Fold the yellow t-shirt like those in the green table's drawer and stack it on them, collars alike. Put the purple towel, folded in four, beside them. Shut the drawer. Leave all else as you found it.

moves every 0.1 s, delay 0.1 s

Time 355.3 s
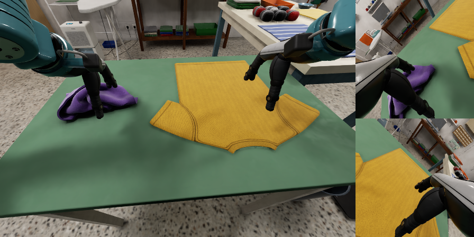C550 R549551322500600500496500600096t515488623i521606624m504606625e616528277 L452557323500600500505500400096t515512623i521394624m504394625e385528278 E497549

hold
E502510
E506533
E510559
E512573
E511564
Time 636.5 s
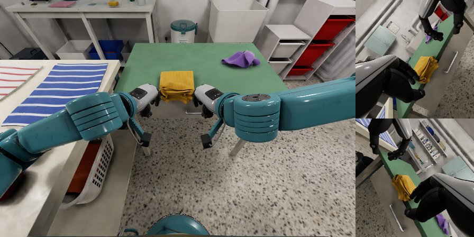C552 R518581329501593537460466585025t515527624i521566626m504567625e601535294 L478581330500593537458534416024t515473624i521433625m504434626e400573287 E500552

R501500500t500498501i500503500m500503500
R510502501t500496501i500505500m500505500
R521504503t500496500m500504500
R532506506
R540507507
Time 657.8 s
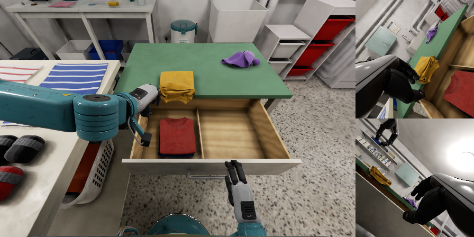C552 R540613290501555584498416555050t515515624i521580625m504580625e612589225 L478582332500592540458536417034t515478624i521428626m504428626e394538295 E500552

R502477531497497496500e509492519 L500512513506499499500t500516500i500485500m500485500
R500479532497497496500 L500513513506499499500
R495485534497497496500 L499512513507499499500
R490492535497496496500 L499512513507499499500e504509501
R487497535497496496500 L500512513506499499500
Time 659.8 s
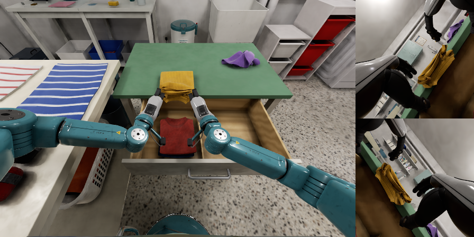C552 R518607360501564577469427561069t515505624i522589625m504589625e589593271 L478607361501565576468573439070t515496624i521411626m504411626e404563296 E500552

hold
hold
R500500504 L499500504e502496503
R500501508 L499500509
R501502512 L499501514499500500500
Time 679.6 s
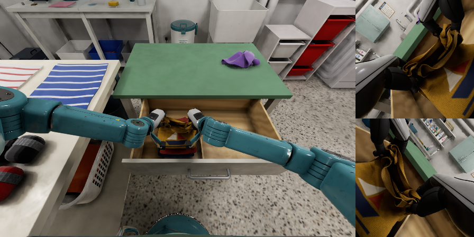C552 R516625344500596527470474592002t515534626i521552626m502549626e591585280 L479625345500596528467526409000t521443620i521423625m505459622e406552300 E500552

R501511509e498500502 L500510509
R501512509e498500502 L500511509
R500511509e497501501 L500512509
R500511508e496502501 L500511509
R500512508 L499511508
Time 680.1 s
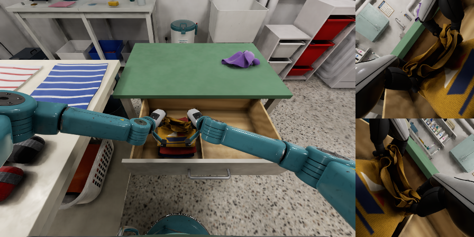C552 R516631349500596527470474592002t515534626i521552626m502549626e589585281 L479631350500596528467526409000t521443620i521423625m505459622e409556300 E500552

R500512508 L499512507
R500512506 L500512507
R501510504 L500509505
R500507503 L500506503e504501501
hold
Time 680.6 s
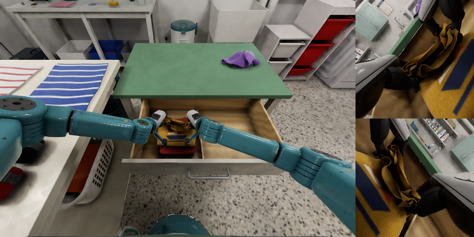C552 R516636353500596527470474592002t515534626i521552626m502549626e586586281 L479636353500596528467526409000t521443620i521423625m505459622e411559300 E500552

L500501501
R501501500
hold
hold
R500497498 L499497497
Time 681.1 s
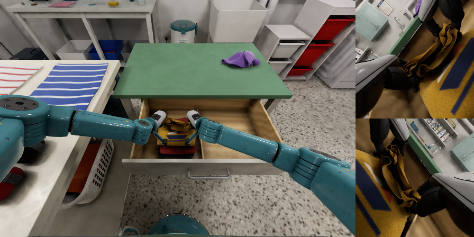C552 R516637353500596527470474592002t515534626i521552626m502549626e586587281 L479637354500596528467526409000t521443620i521423625m505459622e411559301 E500552

R500493495 L499492495499500500500
R500488493499499500500 L500488493
R500486491 L500485492499499500500
R501485491499500500500 L500484491499499500500
R500485491 L500485490498500500500
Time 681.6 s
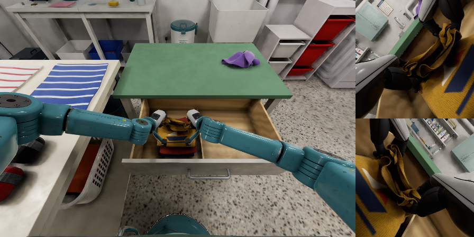C552 R516632349500596526470475592002t515534626i521552626m502549626e589585280 L479631350500596527468525409000t521443620i521423625m505459622e408555300 E500552

R500484491499500500500 L500485491e495488501
R501485490 L500485491499500500500e496487501
R501486489498500499500 L500485489498499500500
R500487488 L500486488
R500488487499500500500e505495502 L500487488499500500500
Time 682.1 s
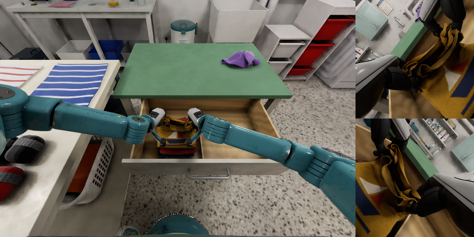C552 R516624344500597524470477592002t515534626i521552626m502549626e591583281 L479623344500597524468523408000t521443620i521423625m505459622e405550301 E500552

R500489487498500500500 L500489487498500500500
R500489487 L500489486
R500489486499500500500 L499489486499500500500
R500489485498500500500 L500489486499500500500
R500489485 L500489486498500500500
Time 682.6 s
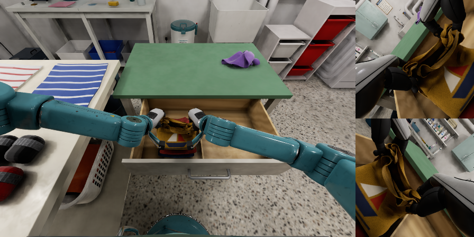C552 R516617336500597522470479593002t515534626i521552626m502549626e594582281 L479617337500598522468521407000t521443620i521423625m505459622e403547300 E500552

R501489486499500500500 L500489486e498491500
R501489486498500500500 L500489486498500500500e500490501
R500491485 L500491485
R500493484498500500500 L499493484
R500495483 L500495483498500500500
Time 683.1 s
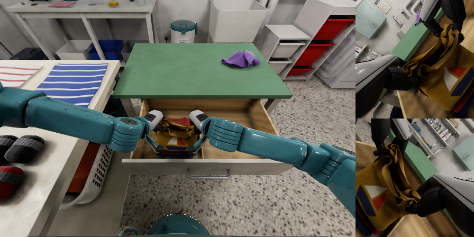C552 R516612328500598519470481593002t515534626i521552626m502549626e595581280 L479611329500598519468518407000t521443620i521423625m505459622e401543299 E500552

R500497482 L500497482
R500498482499500500500 L500498482
R500498483498500500500 L500498483499500500500
R500500483498500499500e501500499 L500499483498500500500e503500501
R500503483498500499500 L500502483e504501502
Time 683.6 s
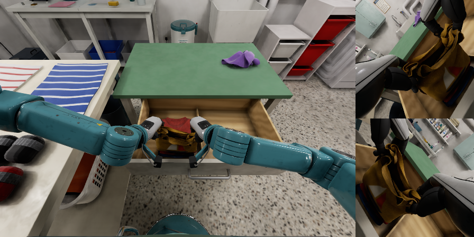C552 R516610319500599517470484594001t515534626i521552626m502549626e595583279 L479610319500599517468516407000t521443620i521423625m505459622e401544299 E500552

R500508487 L500508487499500500500
R500513492 L500514493
R500512497 L500513497
R501509499 L500509498
hold
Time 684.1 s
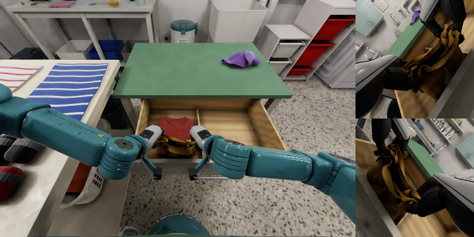C552 R516615314501599516470485594001t515534626i521552626m502549626e595585276 L479615314500599516468515406000t521443620i521423625m505459622e403548299 E500552

R500501500
hold
hold
R500500500
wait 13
R500501504 L500501504
R500501508 L500501508
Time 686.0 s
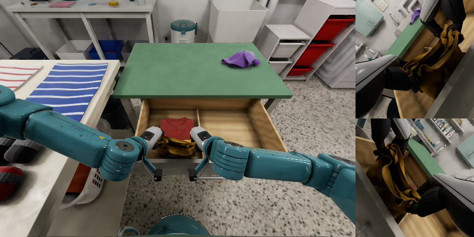C552 R516616314500599516470485594001t515534626i521552626m502549626e595585276 L479615314500599516468515406000t521443620i521423625m505459622e403548299 E500552

R500501511 L499502512
R500502513501500501500 L499502514
R499502514 L500502514501499500500
R500502514 L500502514e502496501
R500502514 L500503514501500500500
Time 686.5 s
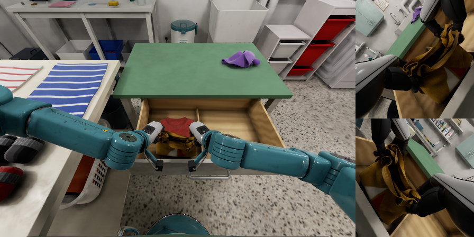C552 R516617321500599517470484594001t515534626i521552626m502549626e595584277 L479617322500599516469516406000t521443620i521423625m505459622e402548299 E500552

R500503514501500500500 L499504514
R500505514 L499505514
R500505514 L500505514
R500505514 L500505513
R500505513e499497505 L500505513
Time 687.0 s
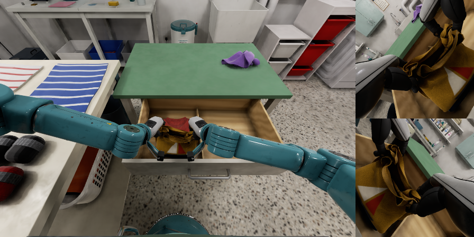C552 R516620329500598517470484594001t515534626i521552626m502549626e594584278 L479620329500599517469516406000t521443620i521423625m505459622e403548299 E500552

R500505513 L500505514
R500506514 L500506514
R500506513 L500507513e504499502
R500508512 L500508512
R500509512 L500508512
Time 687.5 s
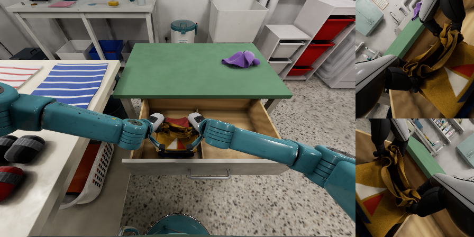C552 R516622335500598517470483594001t515534626i521552626m502549626e593583280 L479623336500599517468516406000t521443620i521423625m505459622e404548300 E500552

R500509511 L499509511
R500509511 L500509511
R501509511 L500510511
R500510511 L500510511
R500510511 L499509511
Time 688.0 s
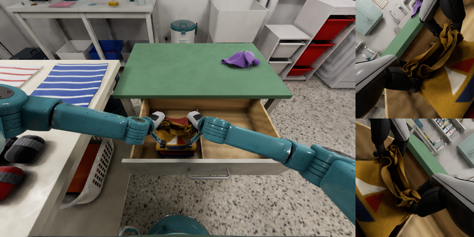C552 R516628342500598517470483594001t515534626i521552626m502549626e591584281 L479628343500599517468516406000t521443620i521423625m505459622e407551301 E500552

R500510511 L499510511
R500510510 L500511511
R500511510 L500511510
R500511510 L500510509
R500511509 L499511509e507503502
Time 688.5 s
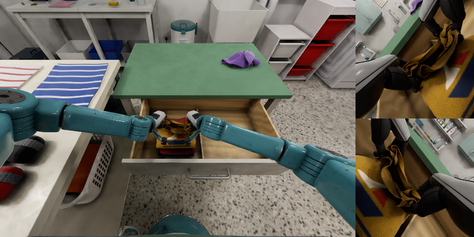C552 R516634348500598517470483594001t515534626i521552626m502549626e588585282 L479634348500599517469516406000t521443620i521423625m505459622e409554301 E500552

R501511509 L500511509
R501508507 L500508508
R500505505 L500505505
R500503502 L500502503
hold
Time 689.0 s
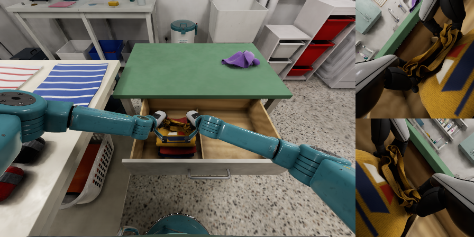C552 R516637351500598517470483594002t515534626i521552626m502549626e586585282 L479638352500599517469516406000t521443620i521423625m505459622e412556302 E500552

hold
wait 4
R501500499499500500500 L500499499499500500500
R501498498498500500500 L500498497498500500500
R501497497497500500500e503495504 L500496496497500500500
R501496495496500500500 L501496495496500500500
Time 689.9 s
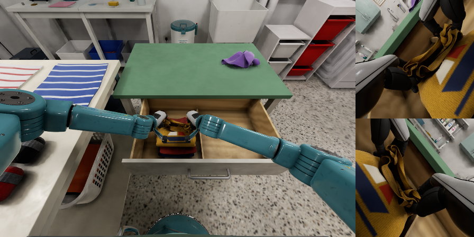C552 R516637350500599515470486594001t515534626i521552626m502549626e587584283 L479637350500599515468514406000t521443620i521423625m505459622e411555302 E500552

R501497494496500500500 L501496494496500500500
R501498493496500500500 L501497493497500500500
R501499493496500499500 L500499493497500500500
R501501494497500500500 L500501493497500500500
R500502495498500500500 L500502495498500500500
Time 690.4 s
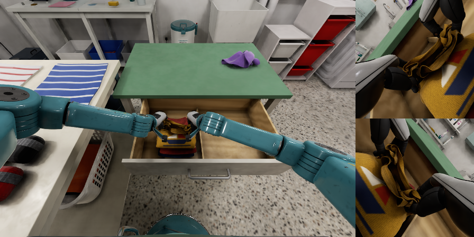C552 R517636346500600508470492595001t515534626i521552626m502549626e588583283 L480636346500600508468508406000t521443620i521423625m505459622e410553302 E500552

R500502496 L500502496
R500501498 L500501498499500500500
hold
hold
hold
hold
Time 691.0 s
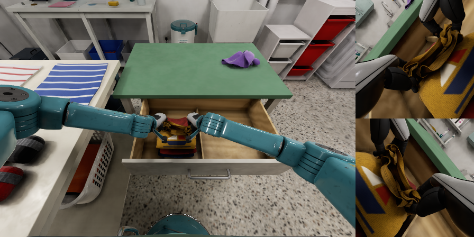C552 R517636345500600507470493595001t515534626i521552626m502549626e588583283 L480636346500600507468507405000t521443620i521423625m505459622e410553302 E500552

R500497498 L500496498
R500492496 L500492496
R500488494501500500500 L500489494501500501500
R500486493 L500487493
R500486492 L500485492e496489500
